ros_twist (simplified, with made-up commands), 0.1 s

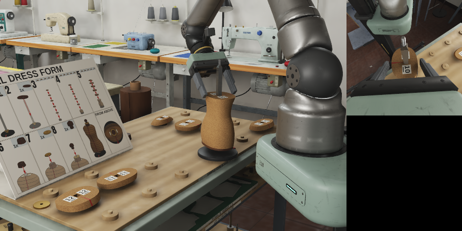R 136 -330 196, -12 69 -71, 99 17 -1, 85. Base. Camera 580 881 492, -24 -93 -27, -97 25 -1

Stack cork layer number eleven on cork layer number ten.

twist: {linear: {x: 0.014, y: -0.110, z: 0.050}, angular: {x: -0.01, y: 0.00, z: -0.13}}
gripper: {position: 0.085}
cmd_vel: {linear: {x: 0.000, y: 0.000}, angular: {z: 0.00}}
